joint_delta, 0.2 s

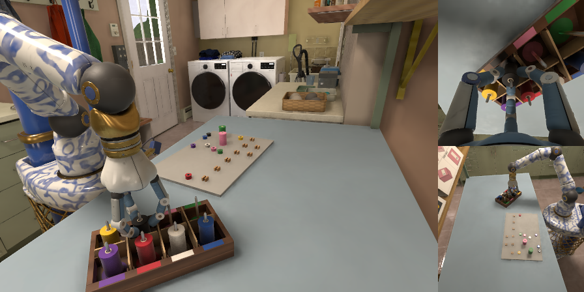R joints 55 42 62 94 -38 68 26, 528 -113 59, 0 2 -100, 98 -19 0, 26, tips 0 -21 147, 18 10 146, -18 10 146. Torso joints 484. Base. Camera 876 -316 365, -55 74 -39, 81 58 -5

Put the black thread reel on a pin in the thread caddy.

R500498501499501502499503t500498500i502501500m500501500 B500500500
